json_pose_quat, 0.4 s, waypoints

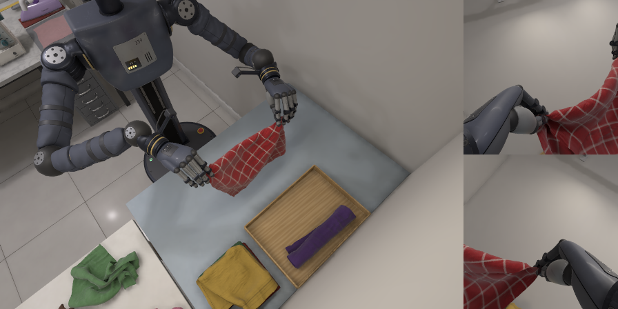R 670 -32 1170, 67 29 -69, 63 28 73, 0, tips 13 51 123, 23 52 126, 1 51 127, -13 47 122, -27 49 109. L 627 249 1136, 68 -31 -66, -68 6 -73, 0, tips 15 -43 124, 23 -53 126, 4 -49 125, -13 -46 122, -28 -49 109. Base. Camera 986 -97 1835, -44 20 -88, 55 83 -8
{"right": {"position": [0.670, -0.032, 1.170], "rotation": [0.218, 0.503, 0.769, 0.329], "gripper": 0.000, "thumb": [0.013, 0.051, 0.123], "index": [0.023, 0.052, 0.126], "middle": [0.001, 0.051, 0.127], "ring": [-0.013, 0.047, 0.122], "little": [-0.027, 0.049, 0.109]}, "left": {"position": [0.627, 0.249, 1.136], "rotation": [0.183, -0.576, 0.706, -0.369], "gripper": 0.000, "thumb": [0.015, -0.043, 0.124], "index": [0.023, -0.053, 0.126], "middle": [0.004, -0.049, 0.125], "ring": [-0.013, -0.046, 0.122], "little": [-0.028, -0.049, 0.109]}, "base": [0.000, 0.000, 0.000]}

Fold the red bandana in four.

{"right": {"position": [0.669, -0.035, 1.169], "rotation": [0.216, 0.503, 0.769, 0.329], "thumb": [0.020, 0.083, 0.104], "index": [0.018, 0.028, 0.114], "middle": [0.005, 0.038, 0.120]}, "left": {"position": [0.628, 0.245, 1.136], "rotation": [0.184, -0.576, 0.706, -0.369], "thumb": [0.020, -0.078, 0.104], "index": [0.018, -0.029, 0.115], "middle": [0.005, -0.038, 0.119], "ring": [-0.013, -0.047, 0.122]}, "base": [0.000, 0.000, -0.004]}
